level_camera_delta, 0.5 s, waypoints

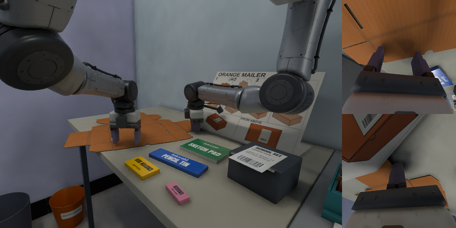R 112 242 747, 6 98 20, 0 20 -98, 0. L -156 235 589, 1 100 0, 100 -1 -9, 68. Base. Camera 260, 0 23 97, 100 -1 0

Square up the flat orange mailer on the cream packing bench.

R505505496498501497540 L568511551500500500500 B500500500
